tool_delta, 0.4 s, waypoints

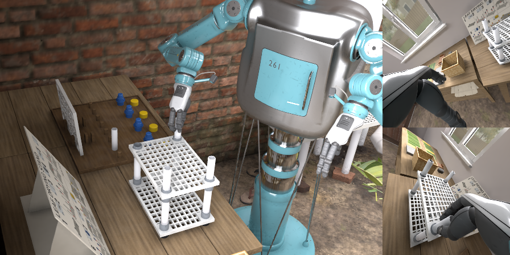R 19 814 1305, 1 100 -1, -38 -1 -93, 14, tips 15 31 124, 22 58 126, 5 62 125. L 430 728 1037, 0 100 0, 58 0 81, 96, tips 15 12 123, 21 -106 124, 4 -106 125. Base. Camera 1037, 4 53 85, 100 -7 0

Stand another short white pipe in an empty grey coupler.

R500500498500500500507t500497500i500504500m500504500 L500500500 B500500500
